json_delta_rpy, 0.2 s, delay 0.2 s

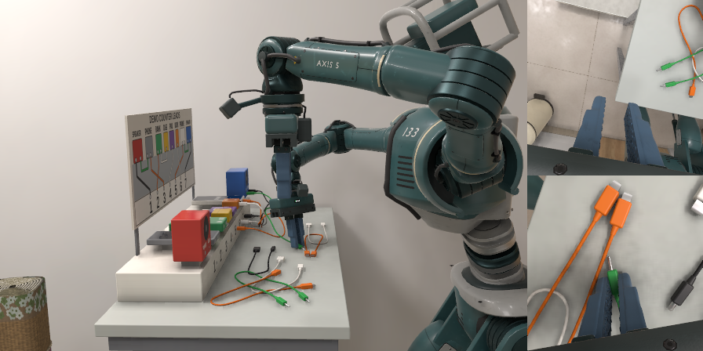R 365 -183 15, -13 16 -98, 79 62 0, 9. L 364 330 242, 0 0 -100, 0 -100 0, 22. Base. Camera 311 1211 392, 10 -99 -14, -100 -9 -3

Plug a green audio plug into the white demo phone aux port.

{"right": {"position": {"x": 4.6, "y": -4.1, "z": 36.8}, "rotation": {"roll": 0.1, "pitch": 0.1, "yaw": -6.7}, "grip": 0.00}}
